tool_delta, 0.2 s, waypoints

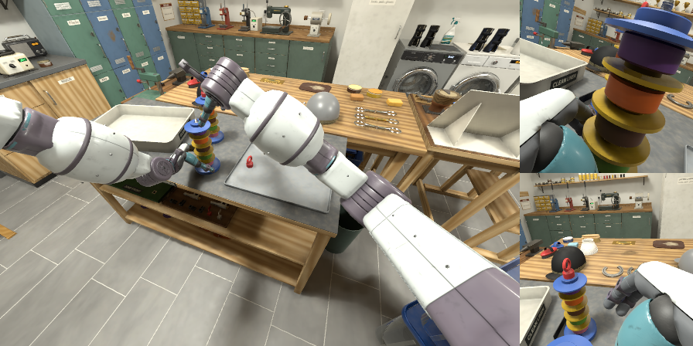R -165 324 625, -52 81 28, 38 -7 92, 100, tips 22 -1 154, 33 119 155, 9 121 154. L -233 550 641, 65 64 40, 45 10 -89, 107, tips 22 6 153, 30 -121 155, 6 -122 154. Base. Head -2 45. Camera 600, 0 70 71, 100 0 0

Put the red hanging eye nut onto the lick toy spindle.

R470513512506491485483t500509500i501490500m500489500 L500500500500500500485t500493500i500506500m500506500
